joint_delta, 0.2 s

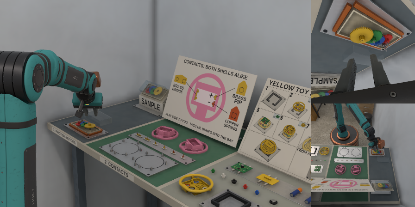R joints -48 5 107 9 28 -13, 559 582 882, 36 52 -78, -82 58 0, 27. Camera -145 -917 1513, 53 78 -34, 83 -56 1

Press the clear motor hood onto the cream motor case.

R531518471647541273540
